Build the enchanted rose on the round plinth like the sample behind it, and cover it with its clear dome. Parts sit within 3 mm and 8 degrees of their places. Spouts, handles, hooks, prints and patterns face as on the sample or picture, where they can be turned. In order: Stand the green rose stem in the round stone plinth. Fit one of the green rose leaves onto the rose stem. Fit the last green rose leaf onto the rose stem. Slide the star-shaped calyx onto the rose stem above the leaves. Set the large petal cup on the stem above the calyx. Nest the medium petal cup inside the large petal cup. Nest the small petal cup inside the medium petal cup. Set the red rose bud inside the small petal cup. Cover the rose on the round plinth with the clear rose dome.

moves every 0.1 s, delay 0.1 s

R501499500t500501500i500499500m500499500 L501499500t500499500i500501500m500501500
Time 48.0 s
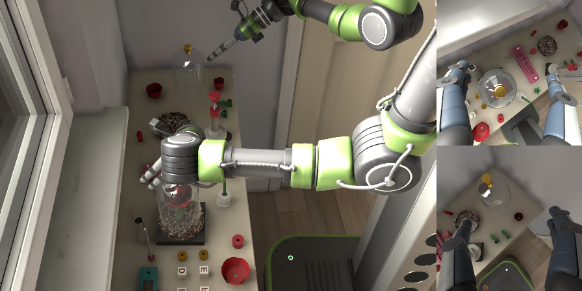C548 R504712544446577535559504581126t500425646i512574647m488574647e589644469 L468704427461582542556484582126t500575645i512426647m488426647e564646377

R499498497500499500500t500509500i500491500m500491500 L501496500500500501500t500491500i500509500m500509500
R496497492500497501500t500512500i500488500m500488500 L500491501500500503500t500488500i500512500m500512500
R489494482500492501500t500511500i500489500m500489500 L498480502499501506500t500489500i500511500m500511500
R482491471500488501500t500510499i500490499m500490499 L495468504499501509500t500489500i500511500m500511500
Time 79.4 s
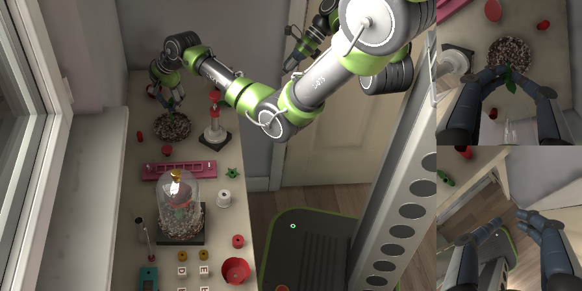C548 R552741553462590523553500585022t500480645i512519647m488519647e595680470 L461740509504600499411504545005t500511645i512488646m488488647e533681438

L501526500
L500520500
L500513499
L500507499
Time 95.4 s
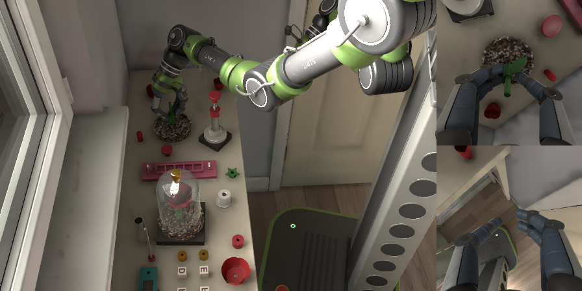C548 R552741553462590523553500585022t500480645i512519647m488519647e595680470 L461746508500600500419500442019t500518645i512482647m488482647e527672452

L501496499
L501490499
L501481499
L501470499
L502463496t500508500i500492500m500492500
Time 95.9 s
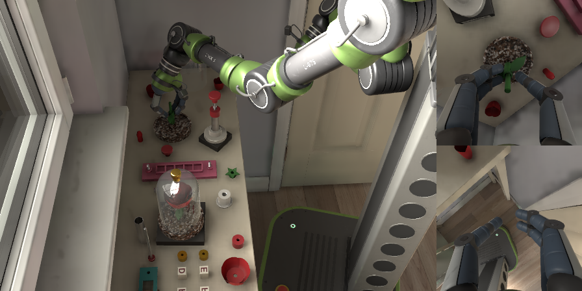C548 R552741553462590523553500585022t500480645i512519647m488519647e595680470 L461743508500600500419500442019t500519645i512482647m488482647e528672451

L505460490t500514500i500487500m500487500
L510468476500501500500t500512500
L517482458
L523497445
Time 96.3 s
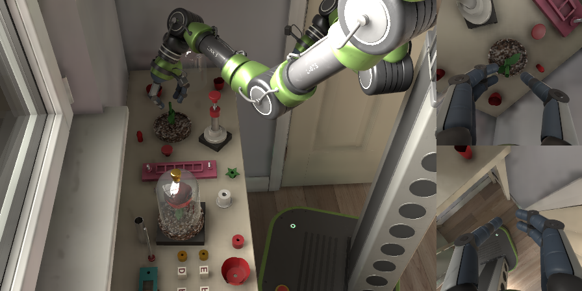C548 R552741553462590523553500585022t500480645i512519647m488519647e595680470 L462731505500600500419500442041t500530646i512472647m488472647e530675447

L527508438500499499500
L531515439500496499500
L535521443500493499500
L540525449500490499500
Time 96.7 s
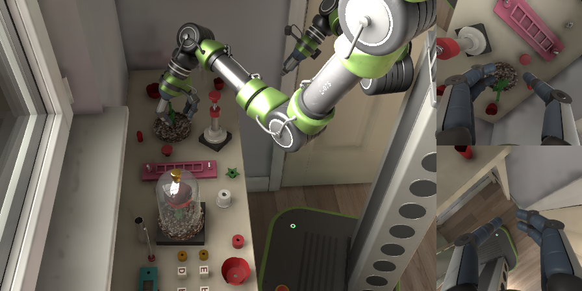C548 R552741553462590523553500585022t500480645i512519647m488519647e595680470 L470732486500600501419501441046t500532646i512469647m488469647e541685431

R500500500 L545527455500488500500
L550529462500486500500
L554530468500485500500
L554531475501485499500
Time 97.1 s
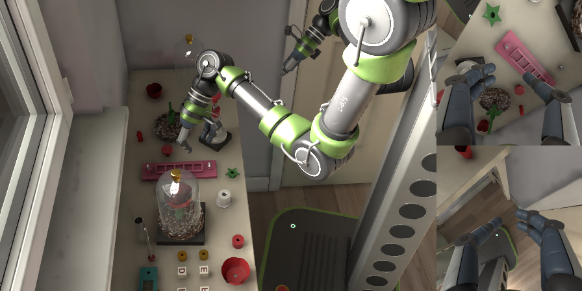C548 R552741553462590523553500585022t500480645i512519647m488519647e595680470 L485741470501600501427501431046t500532646i512469647m488469647e553690416

L551530481501486499500
L542527488500489499500
L530521492500493499500
L517514496500496499500
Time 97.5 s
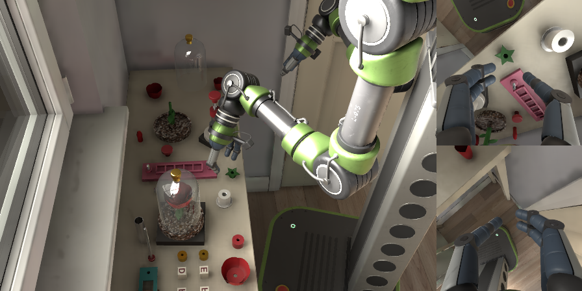C548 R552741553462590523553500585022t500480645i512519647m488519647e595680470 L502751463501600502440502420046t500532646i512469647m488469647e562690406

L508507498
hold
L501500500
hold
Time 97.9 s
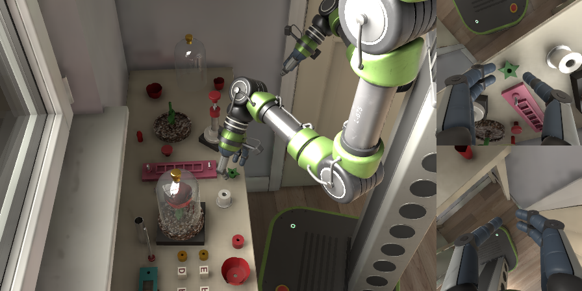C548 R552741553462590523553500585022t500480645i512519647m488519647e595680470 L506755462502600502443503418046t500532646i512469647m488469647e564690404

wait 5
L500500500
hold
hold
L500501500
L500502500
L500503500
L500504500
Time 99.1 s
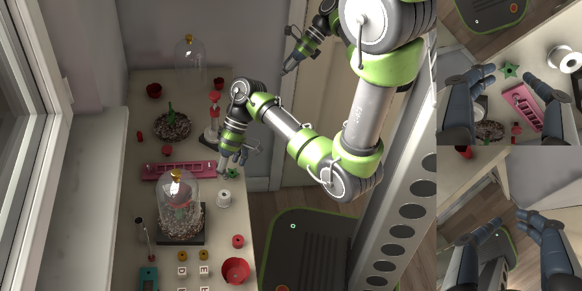C548 R552741553462590523553500585022t500480645i512519647m488519647e595680470 L506755462502600502442503418046t500532646i512469647m488469647e563690404

L500505500
L500506500
L500506500
L501507499
